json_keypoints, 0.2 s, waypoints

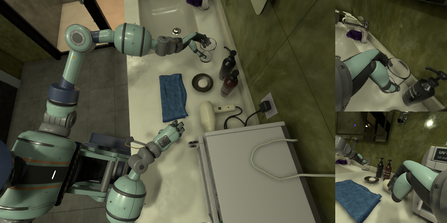R 552 300 115, 15 67 -73, 70 45 56, 0, tips 21 44 80, 17 48 124, 6 44 75, -10 40 66. L 624 680 115, 84 -9 -54, -11 -99 0, 63, tips 15 -5 125, 21 -83 125, 4 -83 125, -13 -79 121. Camera 626 138 774, -17 29 -94, 97 21 -11
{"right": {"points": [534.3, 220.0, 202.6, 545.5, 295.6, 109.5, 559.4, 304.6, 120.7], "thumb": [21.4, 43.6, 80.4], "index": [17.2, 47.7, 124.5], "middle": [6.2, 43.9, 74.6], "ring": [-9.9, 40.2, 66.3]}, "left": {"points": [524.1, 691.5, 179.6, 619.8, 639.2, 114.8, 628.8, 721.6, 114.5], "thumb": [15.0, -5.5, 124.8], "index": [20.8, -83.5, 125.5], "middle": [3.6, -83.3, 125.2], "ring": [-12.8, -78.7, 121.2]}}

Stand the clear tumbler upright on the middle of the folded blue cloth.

{"right": {"points": [533.7, 220.0, 203.3, 545.1, 295.6, 110.2, 559.0, 304.6, 121.4], "thumb": [21.4, 43.7, 80.3], "index": [16.7, 47.6, 124.8], "middle": [6.2, 43.9, 74.5], "ring": [-9.8, 39.9, 66.7]}, "left": {"points": [484.8, 666.2, 180.7, 576.7, 612.5, 115.7, 590.3, 679.3, 115.4], "thumb": [16.1, -28.7, 122.9], "index": [20.2, -70.1, 124.4], "middle": [4.0, -75.2, 124.1], "ring": [-12.6, -75.9, 120.8]}}
